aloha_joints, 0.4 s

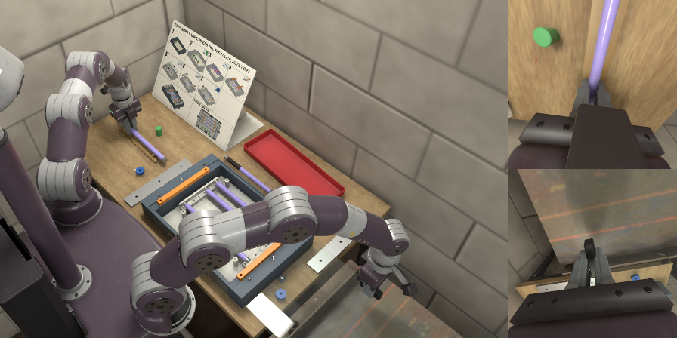R joints 32 42 23 65 0 51 -122, 480 -446 123, -2 1 -100, -100 -1 2, 14. L joints 45 56 18 66 0 39 -135, 414 537 25, 0 0 -100, -100 1 0, 15. Torso joints 771. Base. Camera -128 -682 1241, 45 48 -75, 73 -68 -1
[0.781, 0.981, 0.322, 1.145, 0.002, 0.689, -2.362, 0.16, 0.552, 0.729, 0.395, 1.141, -0.001, 0.893, -2.136, 0.15, 0.771, 0.000, 0.000, 0.000]

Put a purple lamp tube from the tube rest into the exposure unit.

[0.757, 0.804, 0.328, 1.264, 0.001, 0.743, -2.338, 0.10, 0.548, 0.738, 0.386, 1.130, -0.013, 0.919, -2.125, 0.08, 0.771, 0.000, 0.000, 0.000]
